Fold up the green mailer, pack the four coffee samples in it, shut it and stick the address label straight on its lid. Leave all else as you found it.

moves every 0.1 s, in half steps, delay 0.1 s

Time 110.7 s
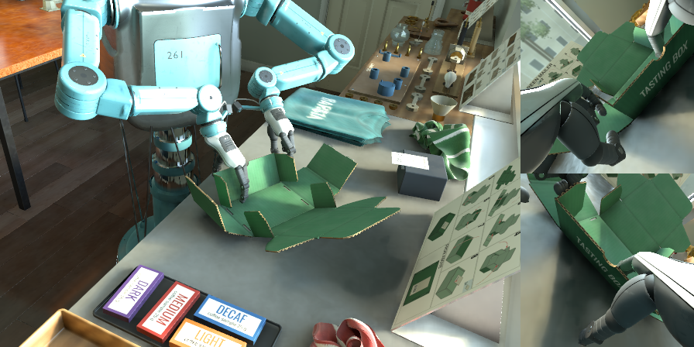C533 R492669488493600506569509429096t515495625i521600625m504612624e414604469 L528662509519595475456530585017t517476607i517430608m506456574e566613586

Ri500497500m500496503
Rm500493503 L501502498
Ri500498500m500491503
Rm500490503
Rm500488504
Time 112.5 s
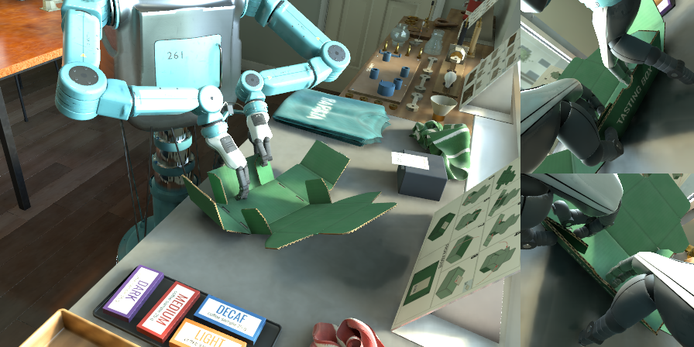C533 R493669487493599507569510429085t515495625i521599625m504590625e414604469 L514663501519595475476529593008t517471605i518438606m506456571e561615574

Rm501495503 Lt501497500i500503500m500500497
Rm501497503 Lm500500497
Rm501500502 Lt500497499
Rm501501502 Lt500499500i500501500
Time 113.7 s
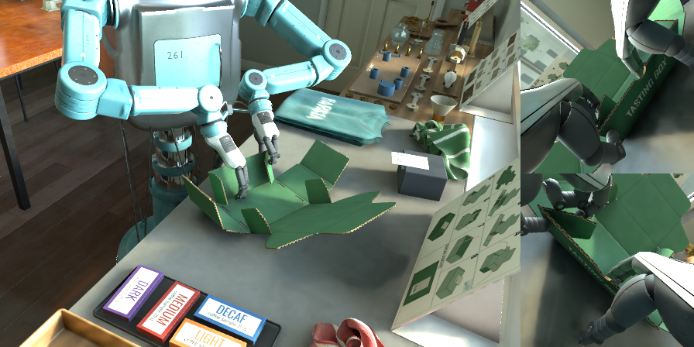C533 R492669487492599507569511429086t515495625i521599625m504593625e414604469 L519662504519595475465530589017t517476607i517432607m506457571e562615577

Rm501513502 L546500530499492502500t500500499i500498500
Rm501514502 L537494530502500501500t500498499i500501500
Rm501515502 L519482526506510501500
Rm501515501 L506474520512516503500
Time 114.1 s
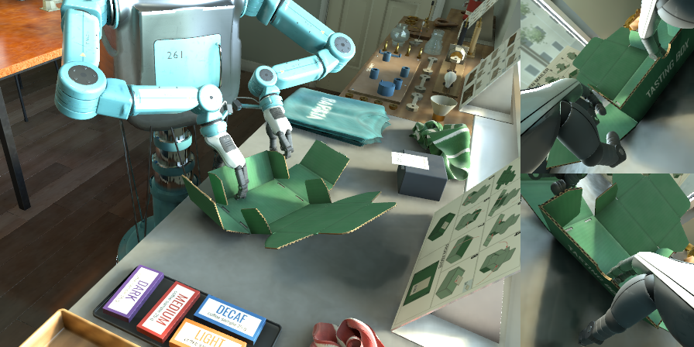C533 R492669488492599507569510428087t515495625i521599625m504594625e414604469 L527661511518595476462529588019t517477606i517430607m506457574e567612587

Rm501516501 L498472514516518507500
Rm501517500 L495470511518518508500e519454506
Rm501518500 L496468509518518508500
Rm501519500 L498478505515514507500
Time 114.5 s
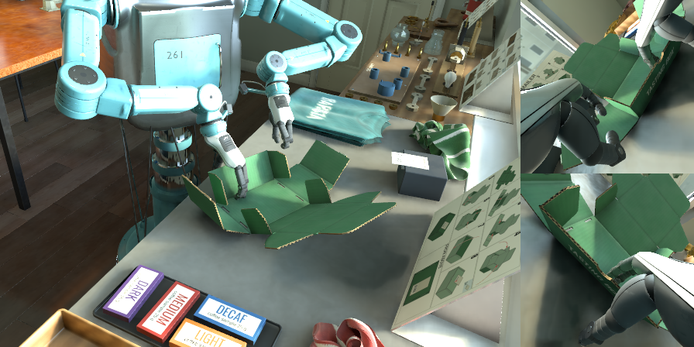C533 R492669488492599507569510428087t515495625i521599625m504595625e414603469 L526653515510598486474516595017t517476606i517430607m506457574e572601591

Rm501520499 L499490502
Rm501520499
Rm501521499
Rm501521499
Rm501522499
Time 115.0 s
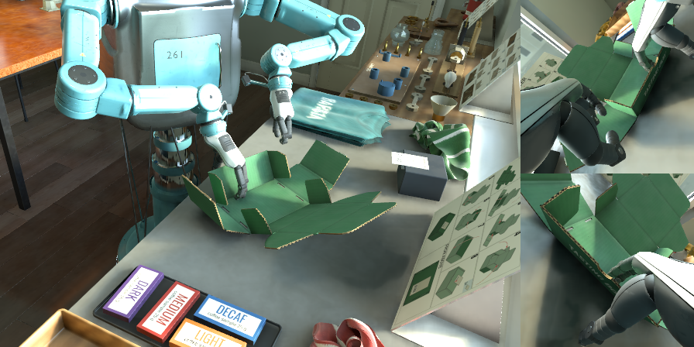C533 R492669488492599507569510428088t515495625i521599625m504596625e414604469 L525652516509599489477513596017t517476606i517430607m506457574e573600591

Rm501522498
Rm501523498 L504504495
Rm501523498
Rm501524498
hold
Rm501524497
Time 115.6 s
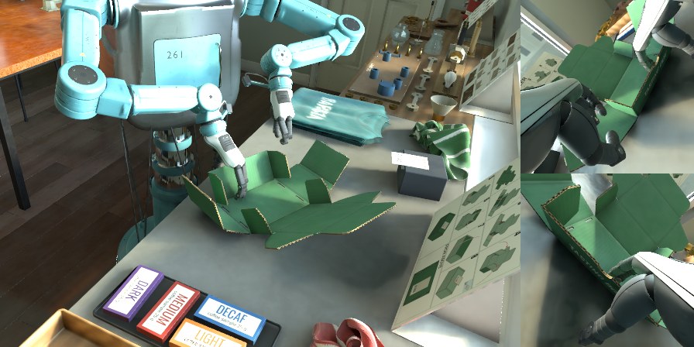C533 R491669488492599507569510428088t515495625i521599625m504597625e414604469 L526652515509599489477513596017t517476606i517430607m506457574e573600591

Rm501522497
Rm501517498
Rm501512499
Rm500506500
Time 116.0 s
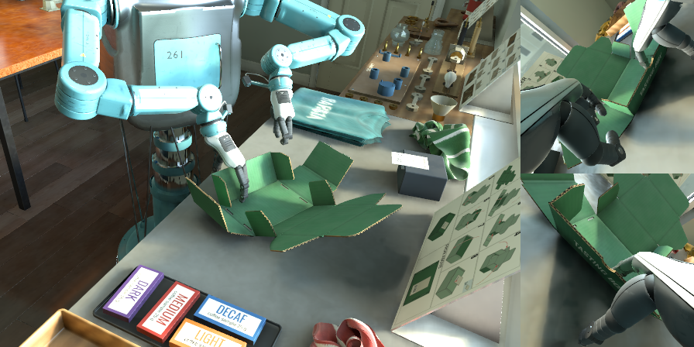C533 R492669488493600507569510429096t515495625i521599625m505613623e414604469 L526652515509599489477513596017t517476606i517430607m506457574e573600591

Rm500500502
Rm500495503
Ri500498501m500490504
Rm499486504 L509500484502510501500
Rm499483504 L524496456506532501500
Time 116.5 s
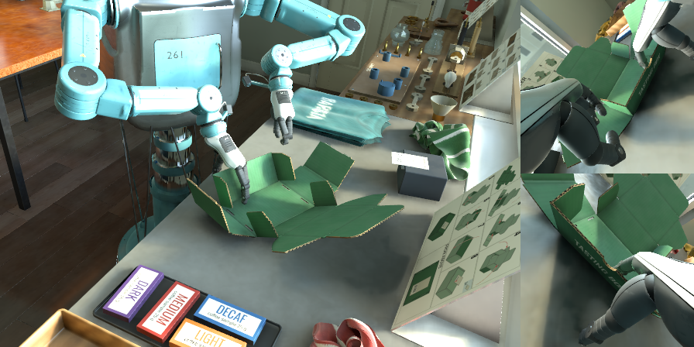C533 R492669488493600506569509429096t515495625i521599625m505617623e414604469 L526652515508599489478513597017t517476606i517430607m506457574e573599592

Ri500499500m499480504 L537492433508548501500
Rm499478504 L541490424508554501500
Rm499477504 L542488422507556503500
Ri501501500m500474503 L539488423507554503500
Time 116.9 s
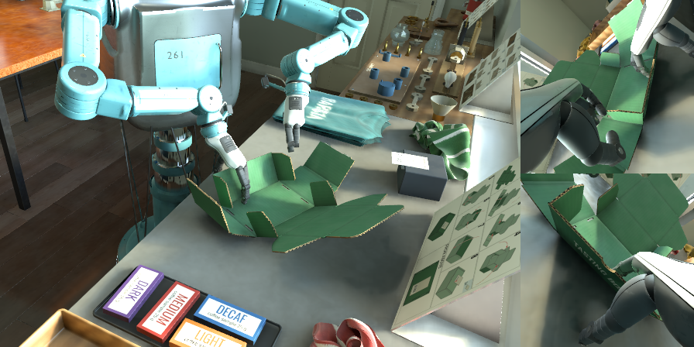C533 R493669487494600506570509429095t515495625i521597626m504613623e414604469 L532651504505600492507507600017t517476606i517430607m506457574e574592590

Rm500472502 L540488426506550501500
Ri501502500m500471502 L539488428506550501500
Ri500502499m500473501 L538490427506550501500
Ri500502499m500479501 L536490431506548501500e463512417
